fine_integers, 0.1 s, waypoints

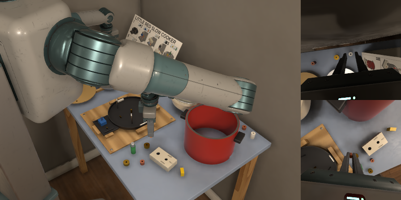R 388 -155 63, 0 0 -100, -84 -54 0, 12. L 747 414 64, 4 13 -99, 95 -33 0, 33. Base. Camera -306 -674 961, 62 46 -64, 58 -81 -2
38843,-15462,6297,27536,-15052,-1,1151,74725,41425,6404,-24868,-17711,-1734,3339,0,0,0

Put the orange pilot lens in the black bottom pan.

35239,-4507,9243,21801,-22621,63,16,74664,41459,6372,-24868,-17716,-1725,3339,14,-12,2
